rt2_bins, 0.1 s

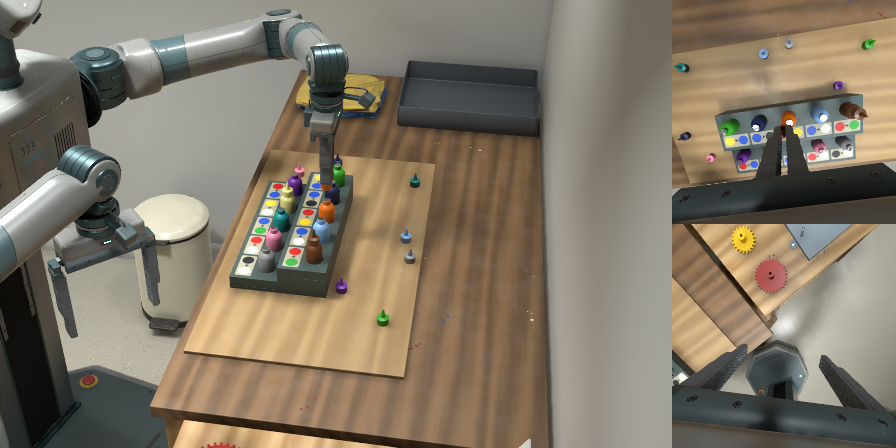R 440 -265 248, 0 0 -100, -54 -84 0, 128. L 542 346 177, 0 0 -100, 24 -97 0, 8. Base. Camera 1209 -1159 1211, -32 75 -57, 92 40 0

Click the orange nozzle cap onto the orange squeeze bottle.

0 128 128 128 128 128 128 0 129 127 127 128 128 128 244 128 128 128
